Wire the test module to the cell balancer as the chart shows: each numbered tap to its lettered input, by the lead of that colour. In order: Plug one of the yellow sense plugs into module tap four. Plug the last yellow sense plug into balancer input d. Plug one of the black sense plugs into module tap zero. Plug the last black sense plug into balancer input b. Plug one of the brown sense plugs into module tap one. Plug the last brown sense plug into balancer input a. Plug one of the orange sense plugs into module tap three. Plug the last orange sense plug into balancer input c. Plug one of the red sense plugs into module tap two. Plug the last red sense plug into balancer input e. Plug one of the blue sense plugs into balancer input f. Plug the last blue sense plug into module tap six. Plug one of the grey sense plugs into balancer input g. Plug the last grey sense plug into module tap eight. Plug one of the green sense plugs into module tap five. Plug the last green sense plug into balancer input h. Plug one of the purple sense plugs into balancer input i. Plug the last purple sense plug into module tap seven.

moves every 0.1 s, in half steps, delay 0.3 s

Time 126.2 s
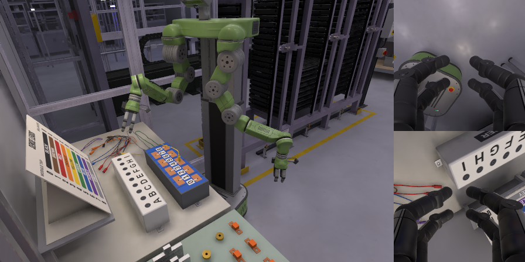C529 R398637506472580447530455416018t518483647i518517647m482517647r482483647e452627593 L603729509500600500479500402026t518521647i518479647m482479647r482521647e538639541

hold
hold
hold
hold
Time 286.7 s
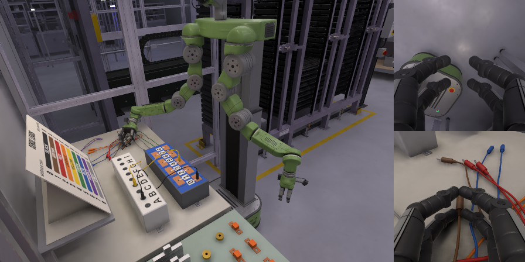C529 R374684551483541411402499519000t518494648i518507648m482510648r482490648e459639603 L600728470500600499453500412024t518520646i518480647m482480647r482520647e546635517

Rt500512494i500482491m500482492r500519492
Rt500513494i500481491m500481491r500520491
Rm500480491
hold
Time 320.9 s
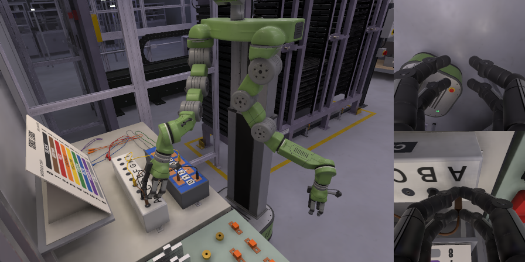C529 R446655407464590476555500417000t518495646i518506646m482506647r482490647e485611496 L628728447501600499465500406024t518520646i518480647m482480647r482520647e568635487

R501528504i500477487
R499536506r500525488
R499540506
hold
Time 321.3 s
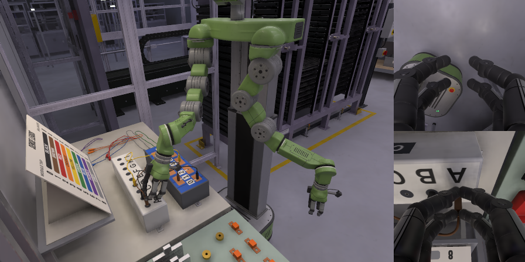C529 R446656407464590475555499417000t518496646i518506646m482506646r482490646e485612497 L628728448500600499465500406024t518520646i518480647m482480647r482520647e568635487

hold
R497530502504500495500
hold
Rr500525488
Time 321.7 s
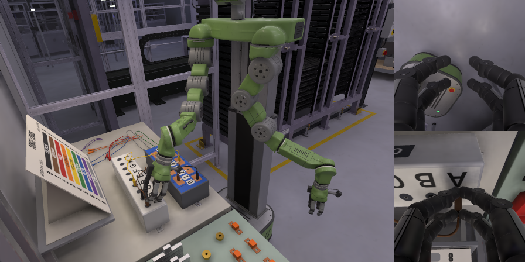C529 R446658407463589475555500417000t518496646i518506646m482506646r482490646e485612497 L628728448500600499465499406024t518520646i518480647m482480647r482520647e568635487

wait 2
R498520504t500513493i500479489m500479489r500522490
R498512504t500503497i500491495m500491495r500512495
R498506504t500492499i500505499m500505499r500499499
R501500504t500496500i500503500m500503500r500501500
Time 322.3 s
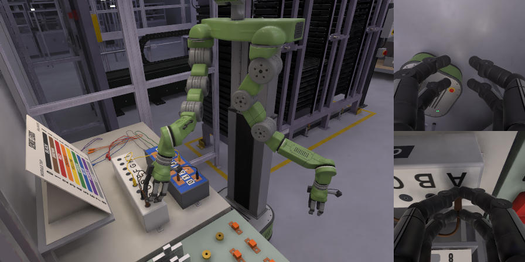C529 R446658407463589475555499416000t518496646i518506646m482506646r482490646e485612497 L628728448500600499465499406024t518520646i518480647m482480647r482520647e568635487

R507496510502502496500t500492501i500509501m500509501r500495501
R513490523501506494500t500493501i500509501m500511501r500493501
R512488553499514491500m500508500r500493500
R502486581499520488500t500497500m500503500r500497500
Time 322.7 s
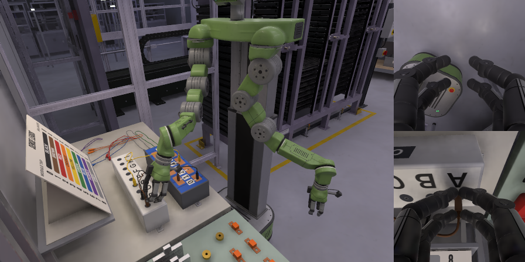C529 R446658407464590476555500416001t518491646i518508645m482509646r482489646e485612497 L628728447501600500465500406024t518520646i518480647m482480647r482520647e568635487

R481488603500524486500
R463490608499524484500
R453496601497524485500
R453498586498522487500
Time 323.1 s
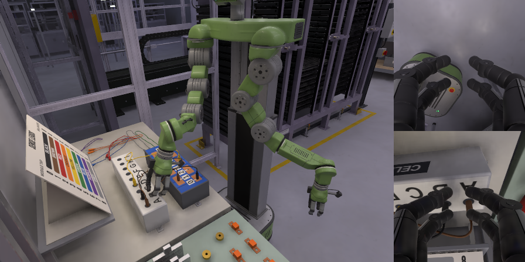C529 R449656417468592479547497412017t518484647i518516646m482518646r482482647e485618503 L628728447501600500465500406024t518520646i518480647m482480647r482520647e568635487

R463498559499516491500
R477498538501510494500
hold
R496500508
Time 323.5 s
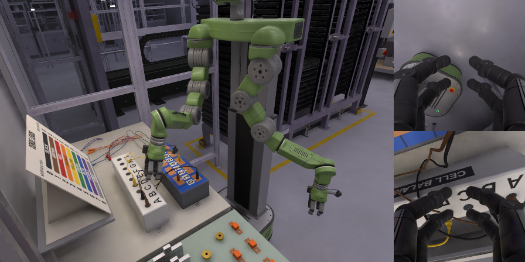C529 R440655438474595481531489405018t518483647i518517646m482517646r482483647e481625517 L628728447501600499465500406024t518520646i518480647m482480647r482520647e568635487

hold
hold
hold
hold
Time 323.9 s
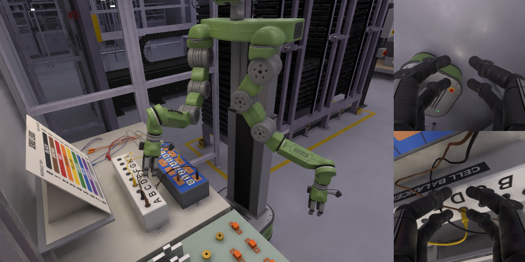C529 R438655441475595482528489405018t518483647i518517646m482517646r482483647e480625518 L628728447501600500465500406024t518520646i518480647m482480647r482520647e568635487

B499498499
B496491497
B492480495
B488468492
B484459489
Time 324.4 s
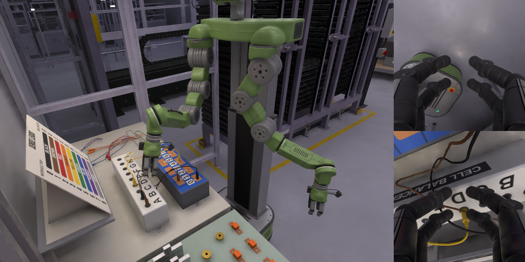C529 R437655441475595483528490404018t518483647i518517646m482517646r482483647e480625518 L628728447501600500465500406024t518520646i518480647m482480647r482520647e568635487

B480451486
B477444484
B475439483
B474437483
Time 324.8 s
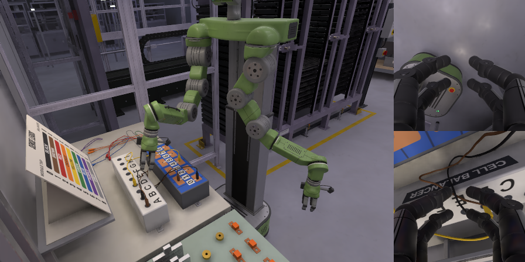C529 R431655455475595483526490404018t518483647i518517646m482518647r482483647e475626532 L621728457500600500463500407024t518520646i518480647m482480647r482520647e562635499

B474437483
B474438482
B475441483
B478445485
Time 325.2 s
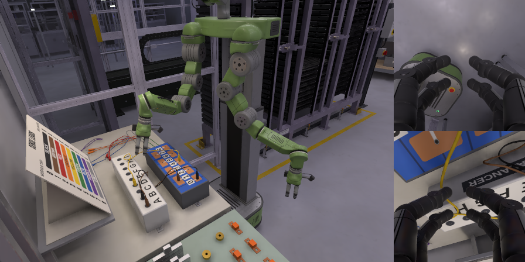C529 R417655491474595485520490403018t518483647i518517646m482518647r482483647e464625568 L607728482501600499458500409024t518520646i518480647m482480647r482520647e550635530

B481452487
B484461489
B488471492
B493481495
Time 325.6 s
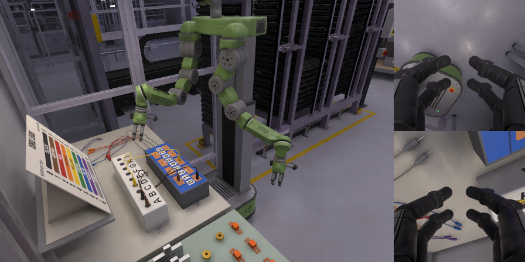C529 R407655519474595485516489402018t518483647i518517646m482518647r482483647e459625589 L597728502501600499454500411024t518520646i518480647m482480647r482520647e543635548

hold
hold
hold
Rt500497501i500503501m500502501r500497501 B500499500
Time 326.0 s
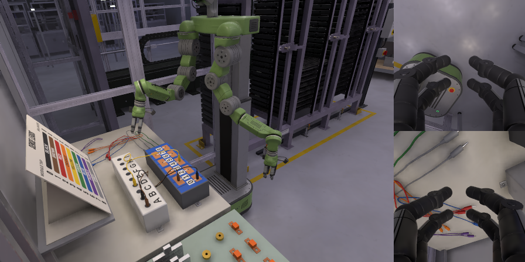C529 R402654536473595486514489402018t518483647i518517646m482518647r482483647e455625604 L591728514501600499452499412024t518520646i518480647m482480647r482520647e538635561

Rt500483504i500517504m500516504r500484504
Rt500464505i500537505m500536505r500464505
Rt500455501i500548500m500548500r500452500
Rt500462496i500541495m500541495r500459495
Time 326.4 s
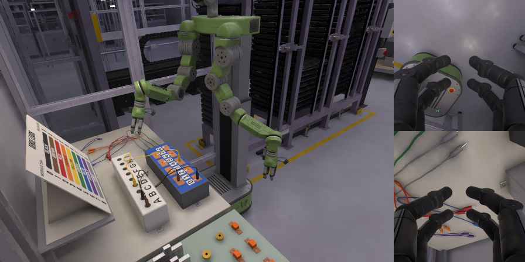C529 R402655535473595487514490401019t518483647i518517647m482518647r482482647e455625605 L591729513500600500452500412024t518520646i518480647m482480647r482520647e538635562

Rt500476494
Ri500510497
Rm500504499r500496499
Rt500499500i500501500
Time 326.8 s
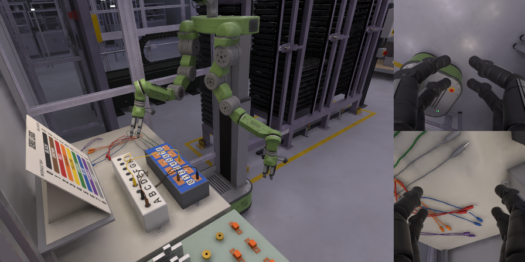C529 R402655536473595486514490401111t518436650i518564650m482563650r482436650e455625605 L591728515501600499452500412024t518520646i518480647m482480647r482520647e538635562

Rt500501500
hold
R498498508t500508500i500494500m500494500r500506500
R495498518t500513500i500489500m500488500r500512500
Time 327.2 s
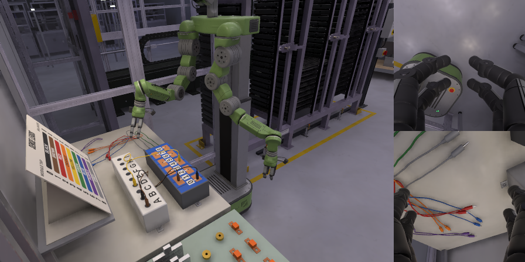C529 R402655536473595486514490401126t518425646i518574647m482574646r482426646e455625605 L591728514500600499452500412024t518520646i518480647m482480647r482520647e538635562

R492498535499508496500t500512500i500489500m500488500r500511500
R492498552501520487500t500509500i500489500m500489500r500511500
R490500563504534481500t500506500i500489500m500489500r500511500
R490508563503544473500t500504500i500489500m500489500r500511500
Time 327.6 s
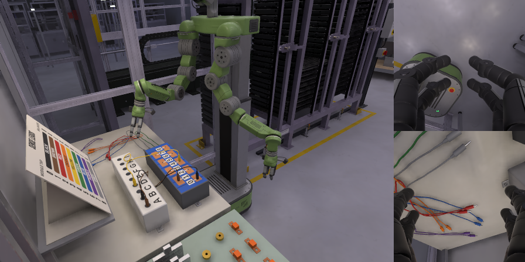C529 R401654538473595486513490401113t518436647i518565647m482565647r482435647e455626607 L591728514500600499452500412024t518520646i518480647m482480647r482520647e538635562

R489518561502548472500t500504500i500489500m500489500r500511500
R489524558501550470500t500506500i500489498m500489497r500511498
R491530557497548471500t500507500i500489494m500489493r500511494
R490532556494548470500t500509500i500488488m500488488r500512489
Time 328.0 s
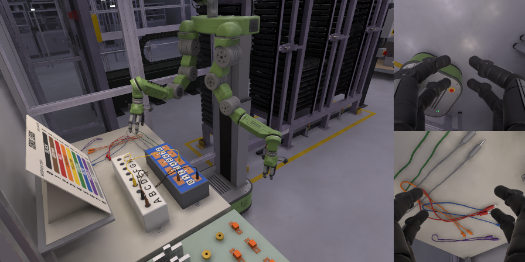C529 R400656550485599493486491401092t518444647i518552647m482552647r482448647e452623611 L591728514500600499452500412024t518520646i518480647m482480647r482520647e538635562

R490536556491548472500t500509498i500488486m500488487r500512486
R490538556490546475500t500509494i500489490m500489491r500511490
R491542557489544476500t500508490i500490495m500489495r500510494
R493546556487544477500t500510487i500490498m500491498r500509498
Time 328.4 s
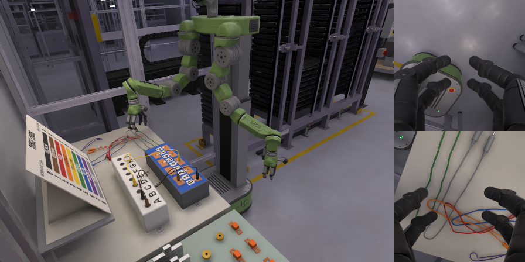C529 R398662561504600492451495413067t518453647i518536638m482536638r482463639e449623618 L591728514500600499452500412024t518520646i518480647m482480647r482520647e538635562

R493546553485540481500t500511490i500489499m500489499r500511499
R495546549487534485500t500509494i500495500m500495500r500505500
R498540540490524490500t500507498i500495500m500495500r500505500e514530531 Le500498500
R502530528494512495500t500507499r500503500
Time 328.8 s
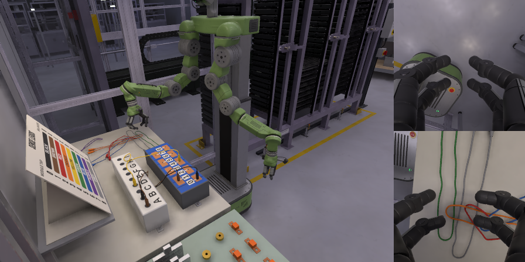C529 R397670571515597482428498430045t518464636i518525631m482525631r482474631e449625625 L591728514500600499452500412024t518520646i518480647m482480647r482520647e538635562

R503518515t500506500
R503508505t500505500
Rt500505500
Rt500501499i500498499m500498499r500502499
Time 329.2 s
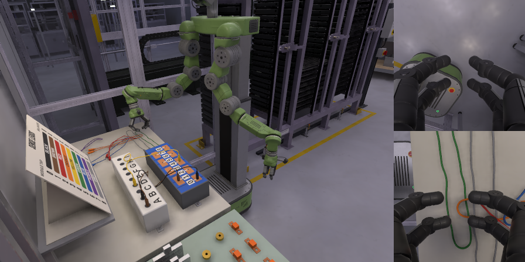C529 R396679579519594471417500445025t518477631i518518631m482518631r482482631e452631633 L591728514501600499452500412024t518520646i518480647m482480647r482520647e538635562

Rt500503498i500493497m500493497r500507497
R503504501t500501499i500498499m500498499r500502499
R507514495t500504499i500495498m500495498r500505498
R509526492500502500500t500501501i500504502m500504502r500496502
